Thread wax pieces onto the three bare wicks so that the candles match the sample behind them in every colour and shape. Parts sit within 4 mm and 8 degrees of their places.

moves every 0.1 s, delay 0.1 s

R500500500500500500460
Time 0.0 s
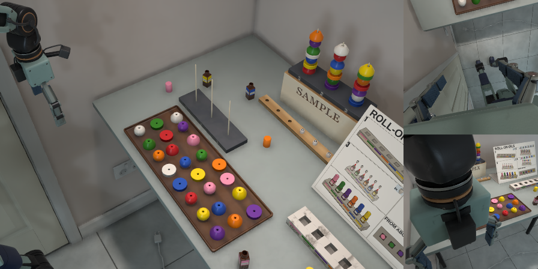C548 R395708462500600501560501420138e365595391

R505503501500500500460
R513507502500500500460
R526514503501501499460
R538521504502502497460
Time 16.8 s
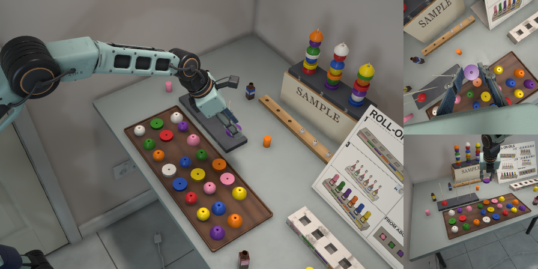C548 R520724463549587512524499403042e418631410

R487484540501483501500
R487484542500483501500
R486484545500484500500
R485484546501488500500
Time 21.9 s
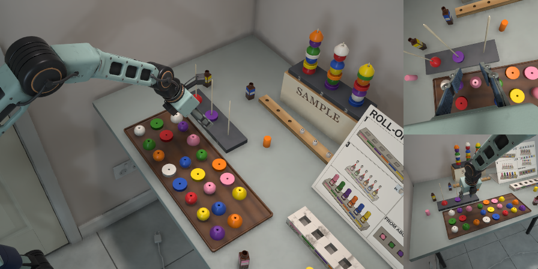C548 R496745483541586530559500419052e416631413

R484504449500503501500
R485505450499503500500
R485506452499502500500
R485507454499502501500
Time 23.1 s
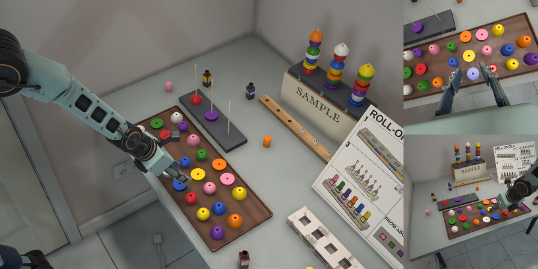C548 R482751440542587527555500416052e411617397

R500500499
hold
R500500500
hold
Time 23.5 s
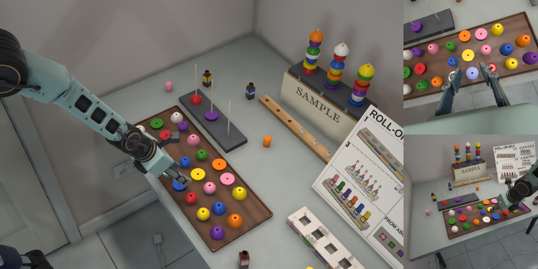C548 R482751440542587527555500416052e411617397

hold
R500504501
R499509501
R500515501
R500518500
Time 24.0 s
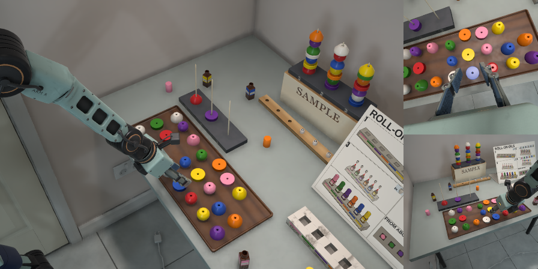C548 R482754440542587527554500416052e412618398

R500517500
R500514500
R500509500
R500505500
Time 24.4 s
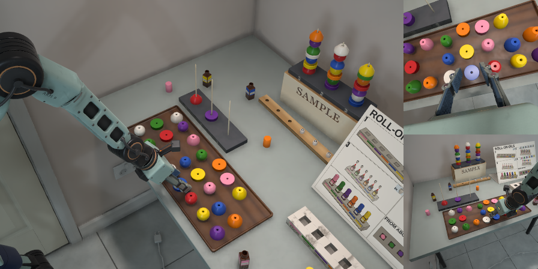C548 R482761440542587527555500416052e415623402

R500502500
hold
hold
R500500500501501500486
hold
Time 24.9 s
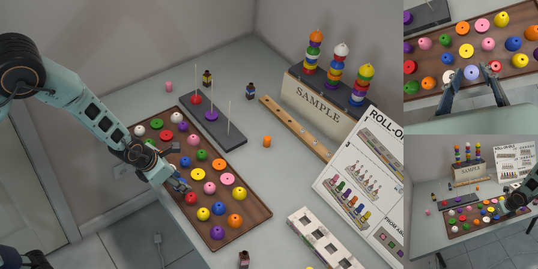C548 R482762440542587527555500416053e415624403

R499500500500500500500
hold
hold
hold
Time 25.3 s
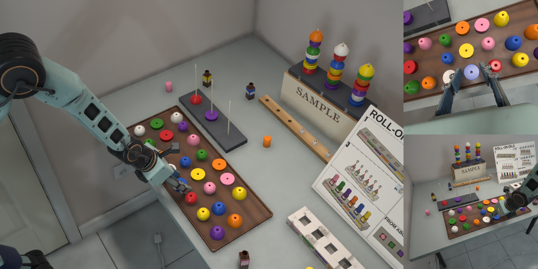C548 R482762440542587527554500416052e415624403

hold
hold
R501498500
R501491500
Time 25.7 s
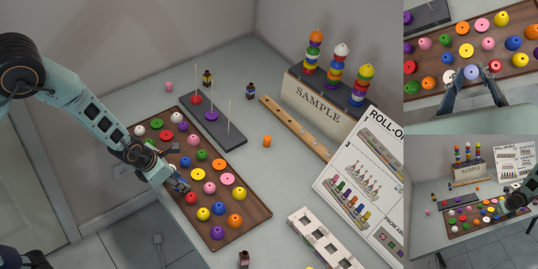C548 R482762440542587527554500416043e415624403

R500482500
R502474503
R506469508
R514467518
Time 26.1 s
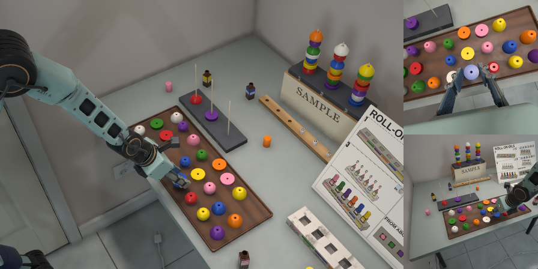C548 R482754440542586527554500416043e412619399

R521467527
R526469532
R528470535
R528472535e509510503
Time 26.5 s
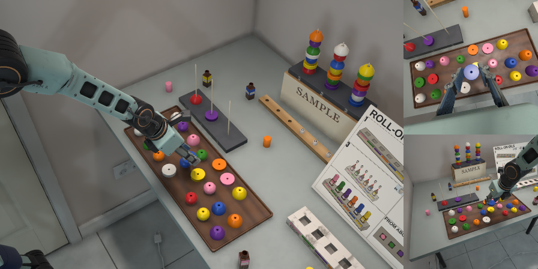C548 R490740451542587527554500416043e411617396

R527473535
R528473535
R528472537
R528473535
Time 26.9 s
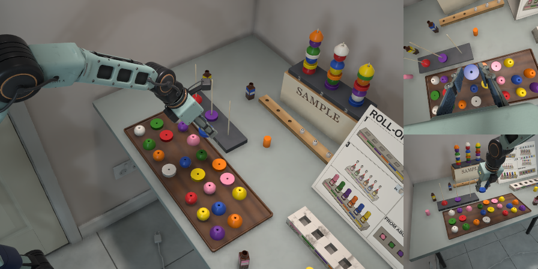C548 R503727466541587527554500416043e416623399

R527474534
R523478529
R518482523
R514485517
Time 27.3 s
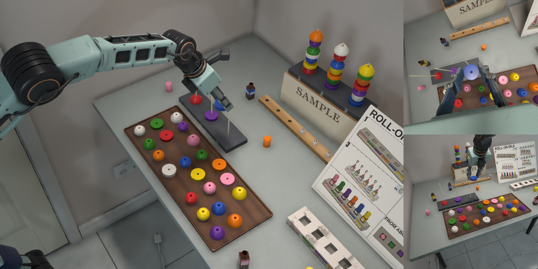C548 R514716481541587527554501416043e421633407

R510490513
R507494509500500499500
R504496506
R503497502
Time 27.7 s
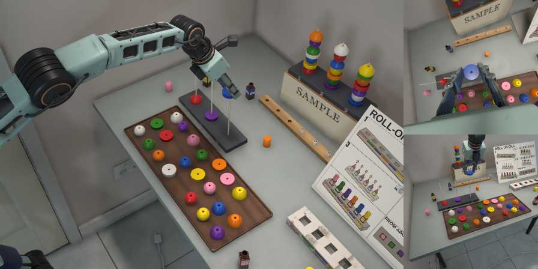C548 R518711487542587527554500416043e423639412

R502498500
hold
hold
hold
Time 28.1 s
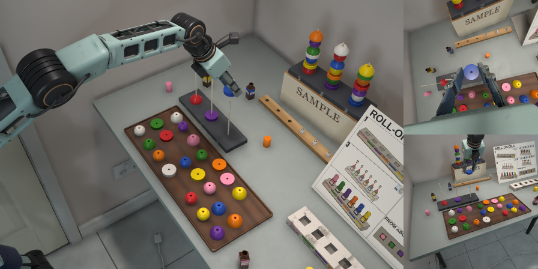C548 R519711487542587527554500416043e423640412

R499508500
R499516500
R500519500
R500517500
